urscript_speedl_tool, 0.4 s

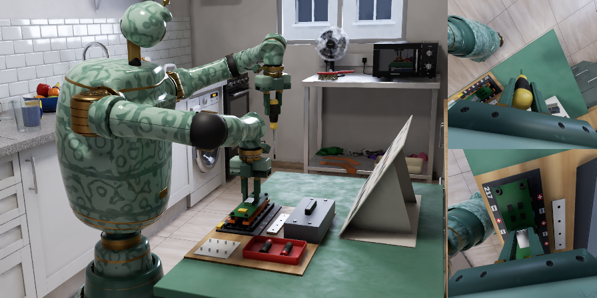R 63 501 1429, 0 100 0, 93 0 -37, 23. L 153 294 1712, -2 100 5, 92 -1 39, 29. Base. Camera 568, -1 24 97, 100 3 0

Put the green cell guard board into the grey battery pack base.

speedl(in_tool([0.000, 0.000, 0.021, -0.02, 0.01, 0.00]), a=5) # right
rq_move(255) # right
speedl(in_tool([0.000, 0.000, 0.000, 0.00, 0.00, 0.00]), a=5) # left
rq_move(211) # left
set_base([0.000, 0.000, 0.000])
